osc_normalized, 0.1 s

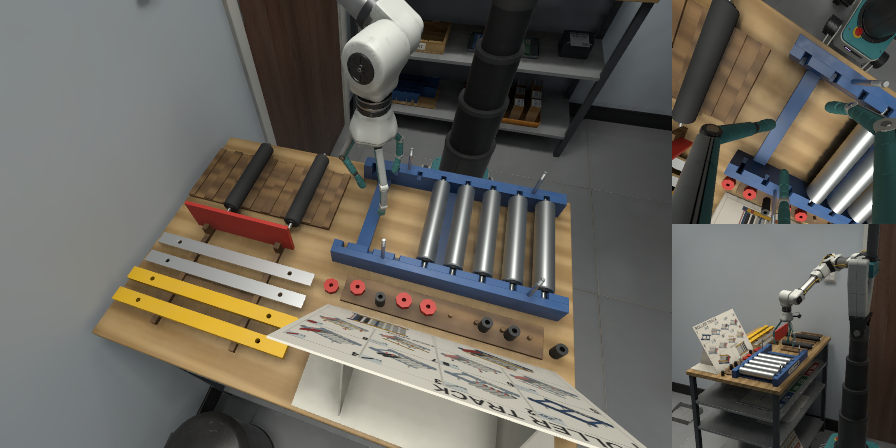R 497 -211 96, 0 0 -100, 0 100 0, 93, tips 0 -20 200, 60 35 200, -60 35 199. Base. Camera 983 -86 683, -52 -24 -82, -32 95 -7

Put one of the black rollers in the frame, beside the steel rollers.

[-0.005, -0.145, -0.021, 0.000, 0.000, 0.000, -0.06, 0.000, 0.000, 0.000, 0.000, 0.000, 0.000, 0.000, 0.000, 0.000, 0.000, 0.000, 0.000]
